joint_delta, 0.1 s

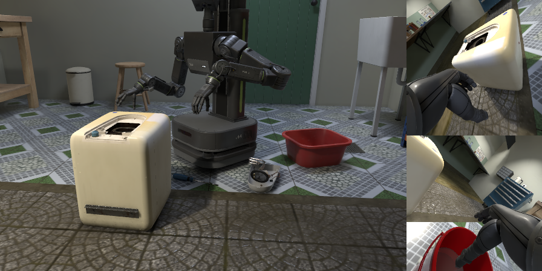R joints -6 21 -12 126 -2 -62 25, 478 -200 360, 34 0 -94, 94 -1 34, 81, tips 13 -10 103, 18 89 104, 3 90 105, -11 90 102, -24 88 86. L joints -34 61 31 135 52 -69 29, 380 366 436, 0 0 -100, -100 0 0, 54, tips 12 -6 105, 18 -73 106, 3 -73 105, -10 -74 102, -23 -75 92. Torso joints 229. Base. Camera 1227 1474 779, -58 -75 -31, -79 61 0

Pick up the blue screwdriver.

L500500500500500500500501t500500500i500500500m500500500r500500500l500501500 B499500504
